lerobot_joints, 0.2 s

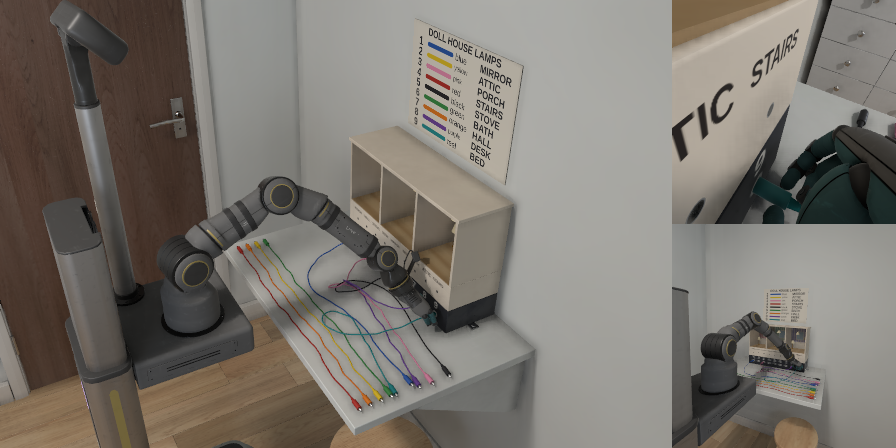R joints -8 61 -30 80 -8 17 109, 627 -177 24, 49 14 -86, -2 -98 -17, 8, tips 14 24 91, 15 54 92, 5 36 62. Torso joints 559. Base. Camera -234 -1272 1189, 40 74 -54, 88 -47 0
{"j1.pos": -8.5, "j2.pos": 60.8, "j3.pos": -29.8, "j4.pos": 79.7, "j5.pos": -8.0, "j6.pos": 17.3, "j7.pos": 109.2, "grip.pos": 10, "thumb_x.pos": 14.4, "thumb_y.pos": 24.5, "thumb_z.pos": 90.8, "index_x.pos": 14.8, "index_y.pos": 54.5, "index_z.pos": 92.0, "middle_x.pos": 5.4, "middle_y.pos": 36.2, "middle_z.pos": 62.0, "t1.pos": 558.6, "forward.pos": 0.0, "left.pos": 0.0, "turn_left.pos": 0.0}

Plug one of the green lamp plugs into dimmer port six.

{"j1.pos": -10.0, "j2.pos": 55.1, "j3.pos": -30.1, "j4.pos": 86.2, "j5.pos": -8.9, "j6.pos": 15.5, "j7.pos": 107.5, "grip.pos": 10, "thumb_x.pos": 14.3, "thumb_y.pos": 24.6, "thumb_z.pos": 90.8, "index_x.pos": 14.8, "index_y.pos": 54.3, "index_z.pos": 92.0, "middle_x.pos": 5.4, "middle_y.pos": 36.2, "middle_z.pos": 62.0, "t1.pos": 558.7, "forward.pos": 0.0, "left.pos": 0.2, "turn_left.pos": 0.0}
